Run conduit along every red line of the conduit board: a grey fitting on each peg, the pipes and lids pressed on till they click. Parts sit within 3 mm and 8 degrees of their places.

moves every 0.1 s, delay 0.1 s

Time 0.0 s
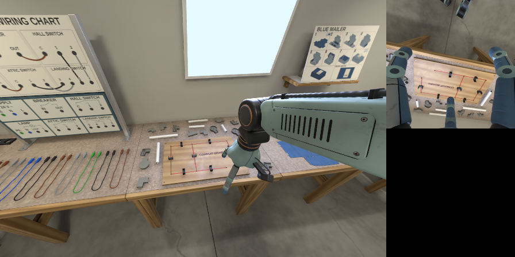C541 R537606312499600500401499516142t500418647i571541647m429541647e554512232

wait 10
B503501502
B511504509
B521508517
B531512526
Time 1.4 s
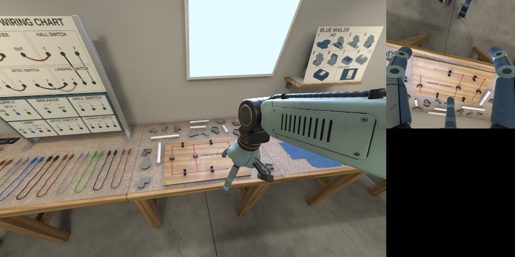C540 R537606312499600501401499516142t500418647i571541647m429541647e554512232

B541515533
B548518539
B554521544
B558523547
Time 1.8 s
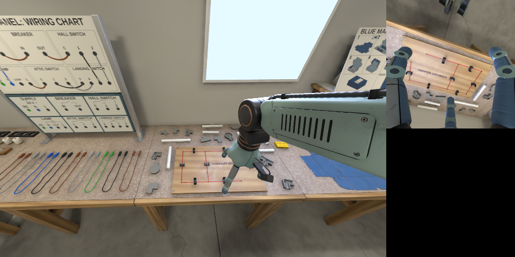C541 R537606312499600500401499516142t500418647i571541647m429541647e553512232

B560524549
B560524550
B559524550
B556523547
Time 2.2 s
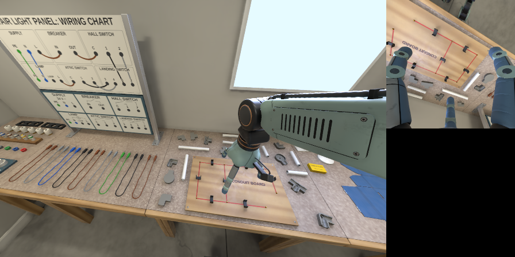C541 R537606312500600500401499516142t500418647i571541647m429541647e554512231

B552521543
B545517537
B536514530
B528510523
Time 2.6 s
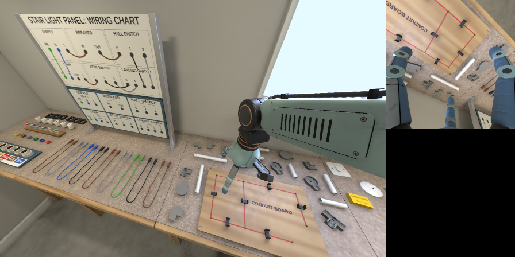C541 R537606311500600500401500516142t500418647i571541647m429541647e554512231

B518506515
B507503506
hold
hold
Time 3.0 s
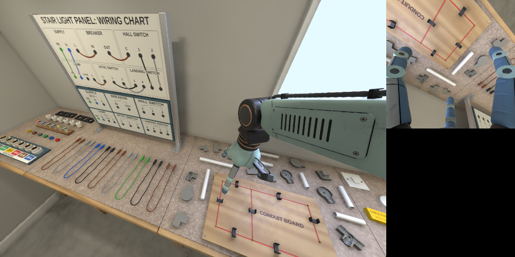C541 R537606312499600500401499516142t500418647i571541647m429541647e554512232

hold
hold
hold
hold
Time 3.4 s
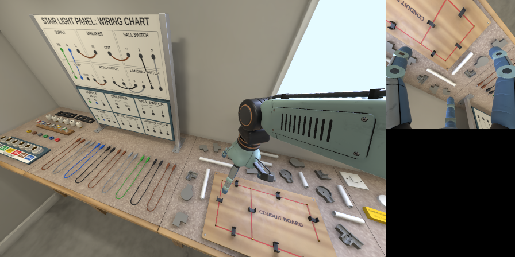C541 R537606312499600500401499516142t500418647i571541647m429541647e554512231

hold
R500504500e500504500
R500511500e500511500
R500518499e500518500
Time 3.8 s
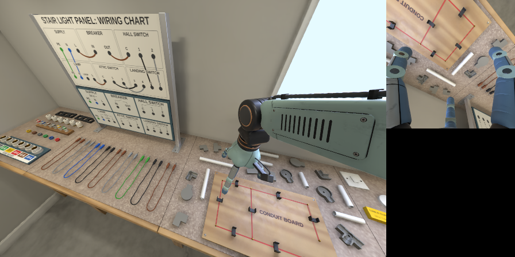C541 R537606311499600500401499516142t500418647i571541647m429541647e554511231

R500523499e500521501
R500525500e500521502
R500524501e500520502
R500521501e500520501
